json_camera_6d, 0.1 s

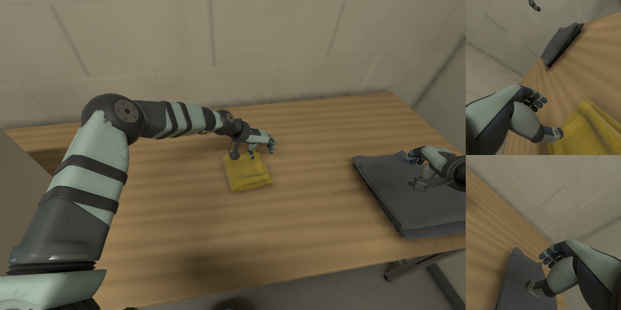R 430 39 529, 7 46 89, 24 -87 43, 45, tips 12 10 105, 18 68 105, 3 68 105, -11 69 102. L 97 -5 739, 18 60 78, -95 32 -3, 52, tips 12 -7 105, 18 -71 105, 3 -72 105, -10 -72 102. Base. Head 14 49. Camera 653, 0 -66 -75
{"right": {"position": [0.430, 0.039, 0.529], "rotation": [-0.969, -0.182, 0.168, 0.238, -0.871, 0.431], "gripper": 0.045, "thumb": [0.012, 0.010, 0.105], "index": [0.018, 0.068, 0.105], "middle": [0.003, 0.068, 0.105], "ring": [-0.011, 0.069, 0.102]}, "left": {"position": [0.097, -0.005, 0.739], "rotation": [0.270, 0.732, -0.626, -0.947, 0.320, -0.034], "gripper": 0.052, "thumb": [0.012, -0.007, 0.105], "index": [0.018, -0.071, 0.105], "middle": [0.003, -0.072, 0.105], "ring": [-0.010, -0.072, 0.102]}, "base": [0.000, 0.000, 0.000], "head": [0.249, 0.850]}

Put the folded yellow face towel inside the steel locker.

{"right": {"position": [0.430, 0.039, 0.529], "rotation": [-0.969, -0.181, 0.169, 0.238, -0.871, 0.431], "gripper": 0.045, "thumb": [0.012, 0.010, 0.105], "index": [0.018, 0.068, 0.105], "middle": [0.003, 0.068, 0.105], "ring": [-0.011, 0.068, 0.102]}, "left": {"position": [0.080, -0.006, 0.731], "rotation": [0.269, 0.731, -0.627, -0.940, 0.341, -0.006], "gripper": 0.052, "thumb": [0.012, -0.007, 0.105], "index": [0.018, -0.071, 0.105], "middle": [0.003, -0.071, 0.105], "ring": [-0.010, -0.072, 0.102]}, "base": [0.000, 0.000, 0.000], "head": [0.248, 0.849]}
